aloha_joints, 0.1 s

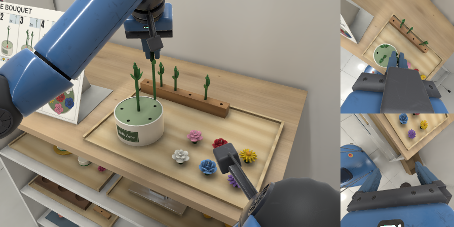R joints 8 -32 136 15 -79 104, 332 -196 985, 44 19 -88, 84 -42 34, 94. L joints -17 19 103 -18 -103 40, 590 135 1076, 38 21 -90, 51 -86 2, 9. Torso joints 804. Base. Camera 90 -211 1375, 67 40 -62, 51 -86 -1
[-0.290, 0.337, 1.801, -0.322, -1.797, 0.705, 0.10, 0.147, -0.567, 2.374, 0.260, -1.373, 1.823, 1.00, 0.804, 0.000, 0.000, 0.000]

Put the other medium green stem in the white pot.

[-0.289, 0.333, 1.779, -0.317, -1.779, 0.712, 0.00, 0.147, -0.567, 2.373, 0.260, -1.373, 1.823, 1.00, 0.804, 0.000, 0.000, 0.000]
